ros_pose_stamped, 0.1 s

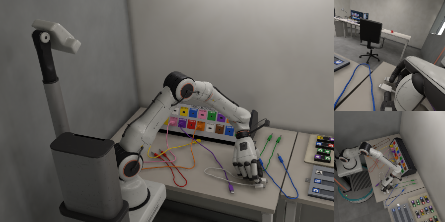R 394 -462 8, -13 -41 -91, -98 -8 17, 16, tips 24 40 155, 25 93 157, 9 61 106, -14 57 94, -30 55 85. Base. Camera -1021 -693 1178, 79 36 -50, 38 -92 -7
pose: {position: {x: 0.3941, y: -0.4620, z: 0.0085}, orientation: {x: 0.729, y: -0.649, z: 0.090, w: 0.198}}
gripper: {position: 0.0161}
thumb: {thumb_x: 0.0242, thumb_y: 0.0399, thumb_z: 0.1548}
index: {index_x: 0.0246, index_y: 0.0930, index_z: 0.1567}
middle: {middle_x: 0.0089, middle_y: 0.0615, middle_z: 0.1056}
ring: {ring_x: -0.0140, ring_y: 0.0573, ring_z: 0.0940}
little: {little_x: -0.0300, little_y: 0.0555, little_z: 0.0848}
base: {forward: 0.0000, left: 0.0000, turn_left: 0.000}

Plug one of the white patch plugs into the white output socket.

pose: {position: {x: 0.3940, y: -0.4614, z: -0.0008}, orientation: {x: 0.729, y: -0.649, z: 0.091, w: 0.198}}
thumb: {thumb_x: 0.0242, thumb_y: 0.0396, thumb_z: 0.1545}
index: {index_x: 0.0245, index_y: 0.0934, index_z: 0.1564}
middle: {middle_x: 0.0089, middle_y: 0.0615, middle_z: 0.1057}
ring: {ring_x: -0.0141, ring_y: 0.0573, ring_z: 0.0942}
little: {little_x: -0.0296, little_y: 0.0555, little_z: 0.0850}
base: {forward: -0.0002, left: 0.0000, turn_left: 0.000}
